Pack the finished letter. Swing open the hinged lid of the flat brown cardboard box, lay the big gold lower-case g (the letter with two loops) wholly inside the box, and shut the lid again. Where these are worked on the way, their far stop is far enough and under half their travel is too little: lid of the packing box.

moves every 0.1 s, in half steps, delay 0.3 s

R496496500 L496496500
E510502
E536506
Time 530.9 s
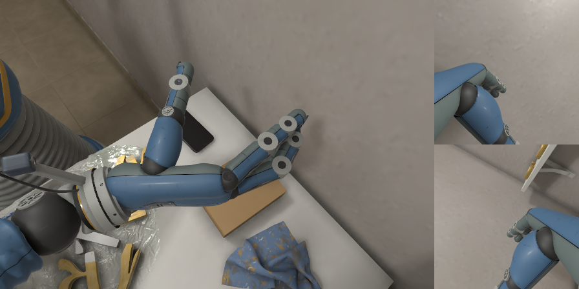C563 R513586316547490588588502453154t526483696i537667699m507668700r478668694e391553199 L451551419590483460463517409153t526517696i537333698m507332700r478331694e345564514

L499498498 E569512
R500496496 E598516
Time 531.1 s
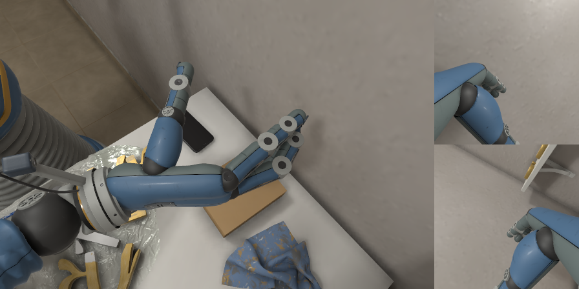C563 R513586317546490588589502454154t526483696i537667698m507668700r478668694e390553200 L451551420590483460463517409153t526517696i537333698m507332700r478331694e345564514

E610518
E601517
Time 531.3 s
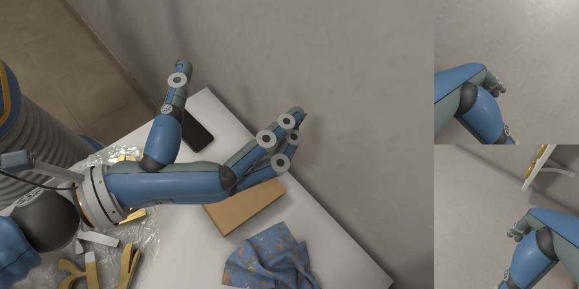C563 R512586317546490588589502454154t526483696i537667698m507668700r478668694e391553200 L450551420590483460463517409153t526517696i537333698m507332700r478331694e345564515

E571512
R496496500
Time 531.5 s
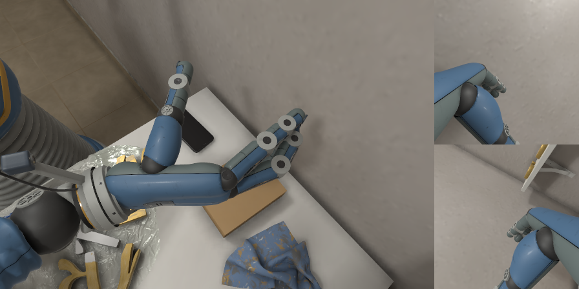C563 R513586316547490588588502453154t526483696i537667698m507668700r478668694e390553200 L451551420590483460462517409153t526517696i537333698m507332700r478331694e345564515

hold
L496496500
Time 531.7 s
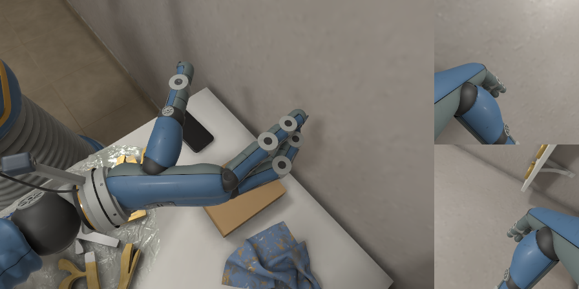C563 R513586316546490588588502453154t526483696i537667698m507668700r478668694e390553200 L451551419590483460463517409153t526517696i537333698m507332700r478331694e345564514

hold
hold
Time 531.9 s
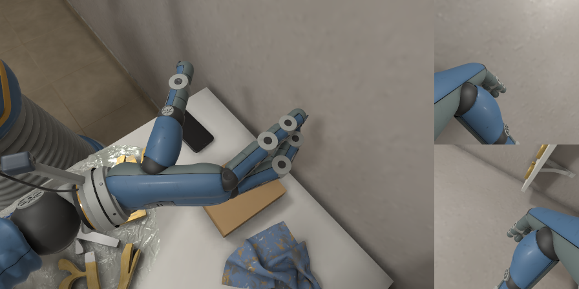C563 R513586316547490588588502453154t526483696i537667698m507668700r478668694e390553200 L451551420590483460463517409153t526517696i537333698m507332700r478331694e345564514

hold
hold
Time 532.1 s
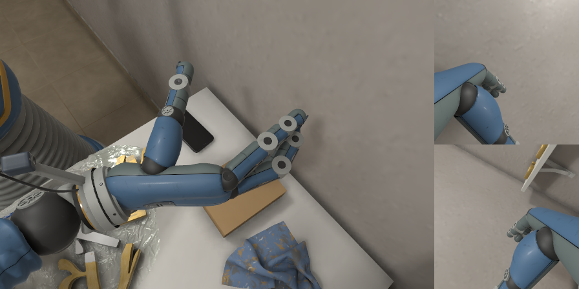C563 R513586316547490588588502453154t526483696i537667698m507668700r478668694e390553200 L451551420590483460463517409153t526517696i537333698m507332700r478331694e345564514

R496490500e508496502 L496490500e504496498
R496476500e508482502 L496478500e504482498
R496458500e506466500 L496458500e504464498
R496438500e502452500 L496438500e504446498
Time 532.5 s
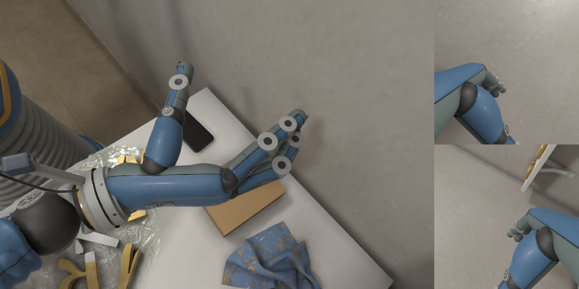C563 R513586316547490588588502453154t526483696i537667698m507668700r478668694e390553200 L451551420590483460463517409153t526517696i537333698m507332700r478331694e345564514

R496432500e504444500 L496432500e504438498
R496432500e506442500 L496434500e504438498
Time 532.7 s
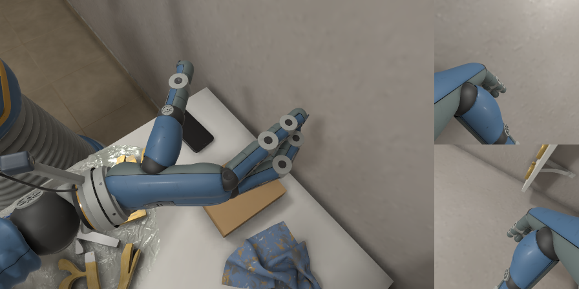C563 R513585316547489588588502453154t526483696i537667698m507668700r478668694e390553200 L451550419590483460463517409153t526517696i537333698m507332700r478331694e345564514

R498436500e508446500 L496440500e504442498
R498446502e510452502 L496448502e502450498
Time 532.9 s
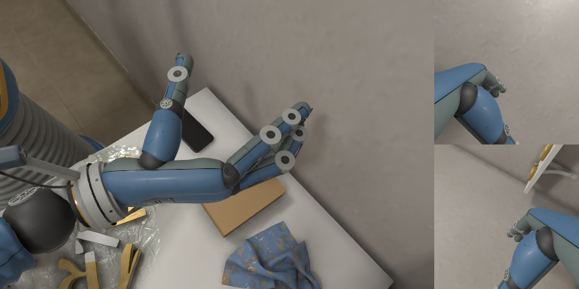C563 R513581316546490588588502453154t526483696i537667698m507668700r478668694e390549200 L451545419590483460463517409153t526517696i537333698m507332700r478331694e346560514

R498442502e508450502 L496444502e502446498
R496440500e510446502 L496440500e502444498
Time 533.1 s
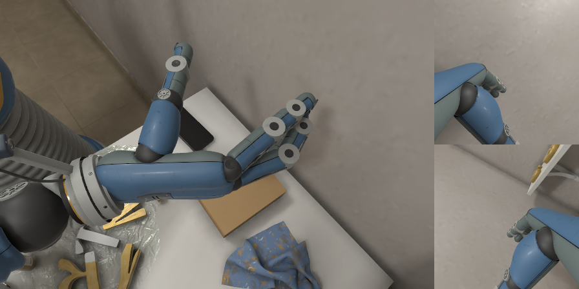C563 R513576316547490588588502453154t526483696i537667698m507668700r478668694e390545199 L451540419590483460463517409153t526517696i537333698m507332700r478331694e346555514

R496436500e508442502 L496436500e504440496
R496442500e512440502 L496442500e504442496
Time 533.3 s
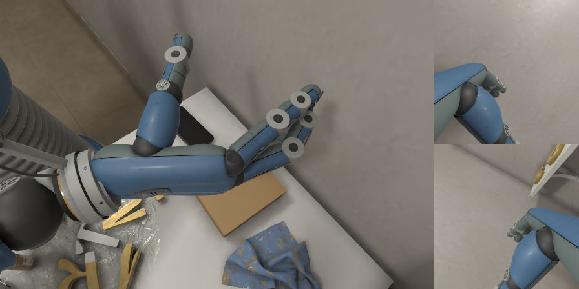C563 R513572316547490588588502453154t526483696i537667698m507668700r478668694e390541199 L451536419590483460463517409153t526517696i537333698m507332700r478331694e346551514

R496456500e514452502 L496456500e502454496
hold
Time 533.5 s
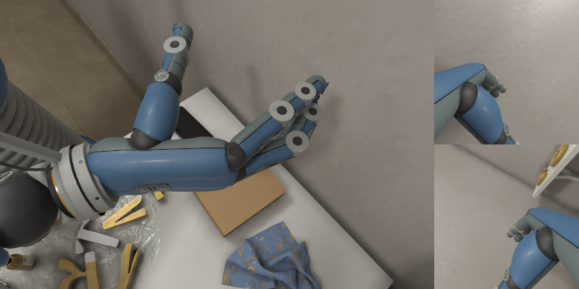C563 R513568316547490588588502453154t526483696i537667698m507668700r478668694e390537199 L451532420590483460463517409153t526517696i537333698m507332700r478331694e345547515

hold
hold
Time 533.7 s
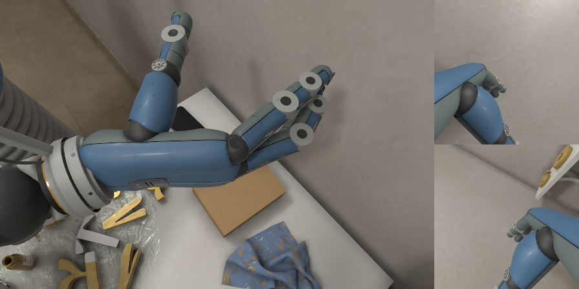C563 R513563316547490588588502453154t526483696i537667698m507668700r478668694e390532199 L451528419590483460463517409153t526517696i537333698m507332700r478331694e345543514

hold
hold
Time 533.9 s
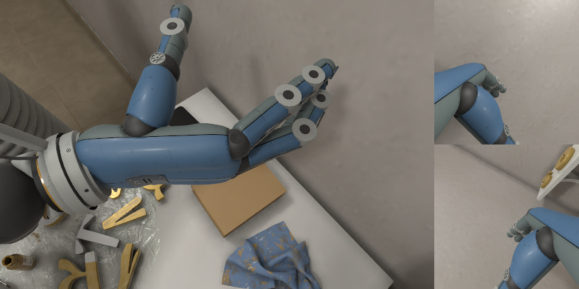C563 R513562316547490588588502453154t526483696i537667698m507668700r478668694e390529200 L451526419590483460463517409153t526517696i537333698m507332700r478331694e345540514

Rm500499500
Ri497500500m500481501r500490501
Ri493500499m501432480r500449496
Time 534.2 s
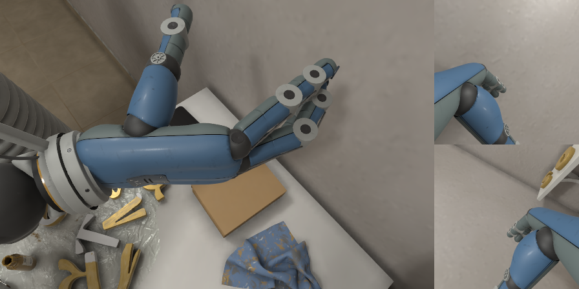C563 R513562316547490588588502453154t526483696i537667698m507668700r478668694e390528200 L451526419590483460463517409153t526517696i537333698m507332700r478331694e345539514

Ri491500499m503410442r502405458
Ri493500499m503432430r503416426
Rm503472449r504456423
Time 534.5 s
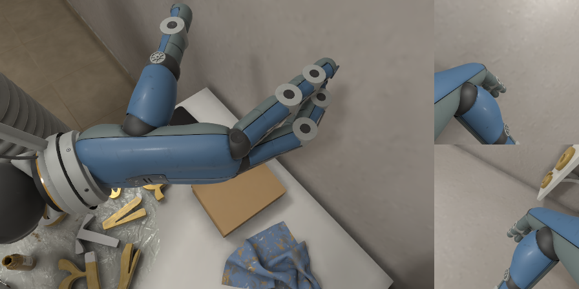C563 R513561316547490588588502453154t526483696i536667698m507663700r478666694e390528200 L451526419590483460463517409153t526517696i537333698m507332700r478331694e345539514

Ri499500500r502491455
Rm500498490
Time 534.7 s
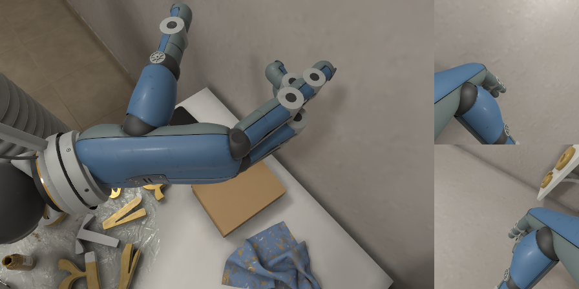C563 R513562316546490588589502454123t526483696i530667698m508597676r478609685e390528200 L451526419590483460463517409153t526517696i537333698m507332700r478331694e345539514

Rm500500493
hold
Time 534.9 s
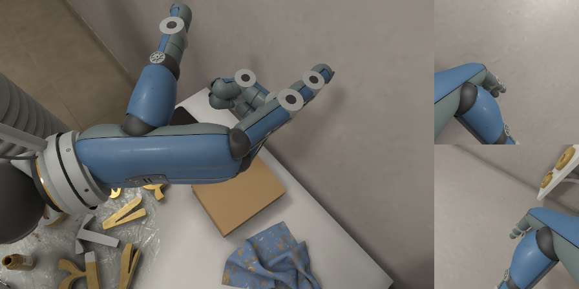C563 R513561316546490588589502454111t526482696i527667697m510572636r480568635e390528200 L451526419590483460463517409153t526517696i537333698m507332700r478331694e345539514

R496506504492498502500t500508502i500489503
R498524510478498505500t500512502i500489502
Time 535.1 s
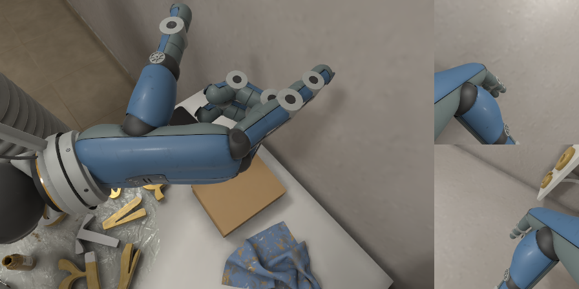C563 R513561316547490588588502453110t526482696i527667697m511570624r482565608e390528200 L451526419590483460463517409153t526517696i537333698m507332700r478331694e345539514

R499544516464496509500i500485501
R499558520454494510500t500512500i500488500
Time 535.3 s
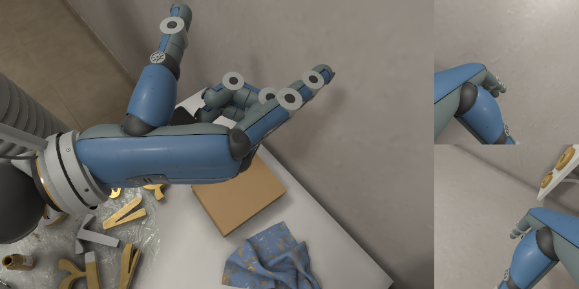C563 R513561316547490588588502453110t526482696i527667697m511570620r482565607e390528200 L451526419590483460463517409153t526517696i537333698m507332700r478331694e345539514

R499566524450494512500t500510500i500488500
R499568524448494512500t500510499i500487500
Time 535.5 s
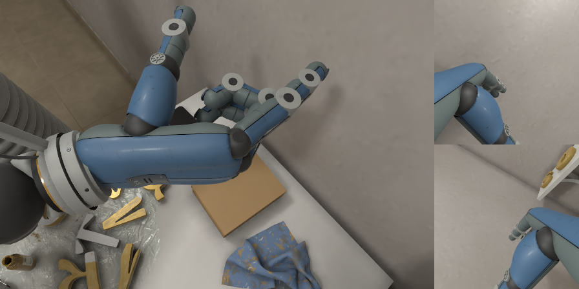C563 R513563317546493588589502454098t527490698i527658700m511570620r482565607e391527200 L451526419590483460463517409153t526517696i537333698m507332700r478331694e345539514

R499570526448496512500t500510500i500488500
R499572528448496512500t500511500i500488500
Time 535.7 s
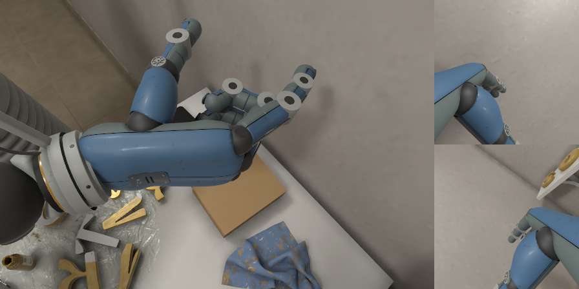C563 R513566318546501589589500454090t527494698i527651700m511570620r482565607e392523200 L451526419590483460463517409153t526517696i537333698m507332700r478331694e345539514

R499574528446496510500t499511500i499488500
R499576530446496508500t500510500i500488496
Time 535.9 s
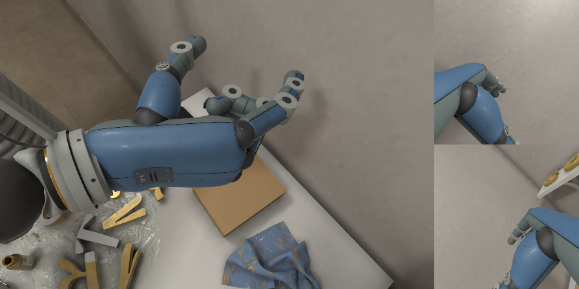C563 R514574320543517589590496457076t527504698i527641700m511570620r482565607e396518200 L451526419590483460463517409153t526517696i537333698m507332700r478331694e345539514

R499578530446496506500t500510500i501489491
R499580532446496506500t501510499i501494493
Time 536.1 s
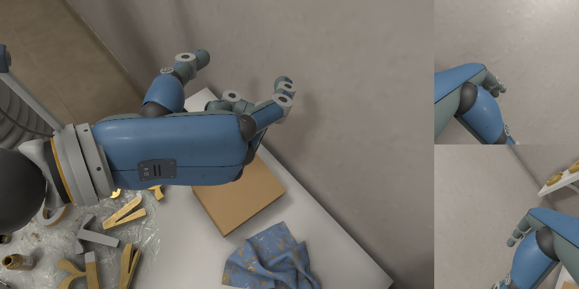C563 R514580321542530586591493459066t527510698i527634700m511570620r482565607e401513202 L451526419590483460463517409153t526517696i537333698m507332700r478331694e345539514

R499584532446498504500t500510494i500498495
R499588532444498504500t501507493i500500499r500500499
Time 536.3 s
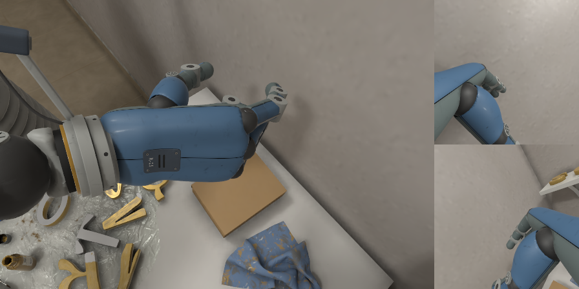C563 R514587323540543581591490461055t526517698i527625699m511570620r482565607e407509204 L451526419590483460463517409153t526517696i537333698m507332700r478331694e345539514

R497590532444498502500t500504501i501493498m500500498r500500497
R497592532444498500500t499497504i500500499m500500501r500500499
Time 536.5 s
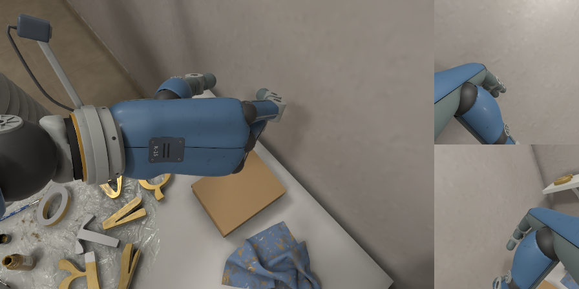C563 R514593325538554575592486463045t527523698i528619692m511570620r482565607e414507206 L451526420590483460463517409153t526517696i537333698m507332700r478331694e345539514

R497594534444498498500t500501497i500502500m500500501r500500501
R497596534444498496500t501507498i500497499m500500499r500500499
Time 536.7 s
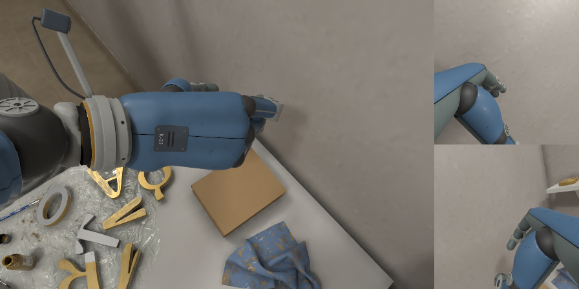C563 R514601327537565567592482466039t527529693i528618691m511570620r482565607e421508209 L451526420590483460463517409153t526517696i537333698m507332700r478331694e345539514

R495600534444498492500t501517498i502486497m500499495r500500496
R495602534446498490500t500500496i500502500m500500501r500500501
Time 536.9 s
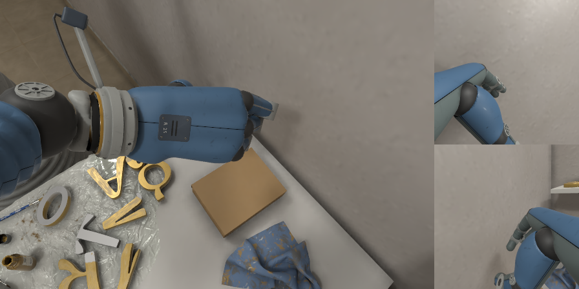C563 R514608329536574557593478470037t527529696i528615690m511570619r482565605e429511213 L451526420590483460463517409153t526517696i537333698m507332700r478331694e345539514

R493604534446498488500t499494496m500500502e603606594
R495604534447498484500t499491496m500501503r500500503
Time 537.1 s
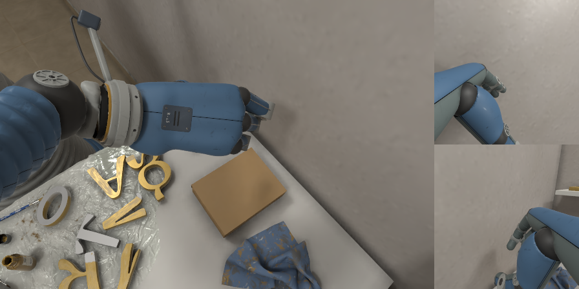C563 R514616331537581546593473474036t528531693i528617690m511570619r482565606e437516217 L451526419590483460463517409153t526517696i537333698m507332700r478331694e345539514

R495604532447498482500
R495606532449498480500
